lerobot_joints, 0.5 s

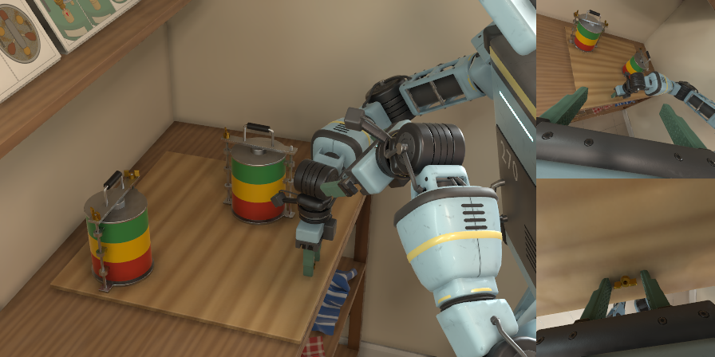R joints 58 42 -71 101 -124 84 76, 415 -217 24, 1 0 -100, -35 -94 0, 46. L joints 77 44 -39 132 84 -71 -139, 390 71 438, 33 -77 -55, -71 -59 38, 110. Torso joints 497. Base. Camera 579 1136 1074, -4 -85 -53, -100 5 0
{"right_j1.pos": 58.4, "right_j2.pos": 41.8, "right_j3.pos": -71.0, "right_j4.pos": 101.0, "right_j5.pos": -124.3, "right_j6.pos": 84.0, "right_j7.pos": 75.9, "right_grip.pos": 41, "left_j1.pos": 76.7, "left_j2.pos": 44.3, "left_j3.pos": -39.1, "left_j4.pos": 132.4, "left_j5.pos": 83.9, "left_j6.pos": -70.7, "left_j7.pos": -139.2, "left_grip.pos": 100, "t1.pos": 496.6, "forward.pos": 0.0, "left.pos": 0.0, "turn_left.pos": 0.0}

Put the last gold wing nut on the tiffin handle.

{"right_j1.pos": 58.4, "right_j2.pos": 41.6, "right_j3.pos": -71.0, "right_j4.pos": 100.6, "right_j5.pos": -124.1, "right_j6.pos": 83.9, "right_j7.pos": 75.6, "right_grip.pos": 0, "left_j1.pos": 77.0, "left_j2.pos": 44.2, "left_j3.pos": -39.1, "left_j4.pos": 132.3, "left_j5.pos": 83.9, "left_j6.pos": -70.8, "left_j7.pos": -139.1, "left_grip.pos": 100, "t1.pos": 496.1, "forward.pos": 0.0, "left.pos": -0.2, "turn_left.pos": 0.0}
